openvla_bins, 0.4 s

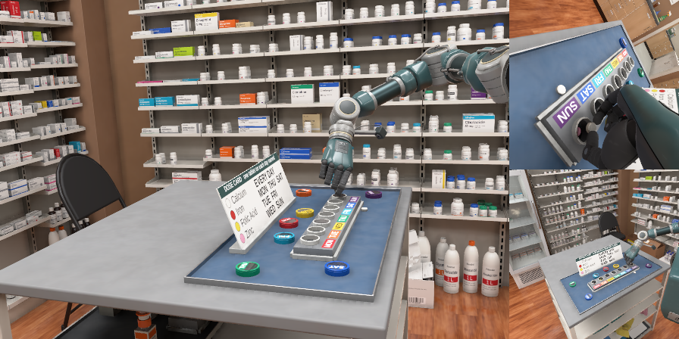R 205 64 1303, -21 95 23, -7 22 -97, 3, tips 17 33 106, 18 59 108, 7 44 68, -10 42 60, -21 40 54. Base. Camera 379, -5 -98 -21

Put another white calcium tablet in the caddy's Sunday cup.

130 130 129 128 128 128 15 128 125 128 128 131 129 128 128 128 128 128 128 128 128 128 128 128 128
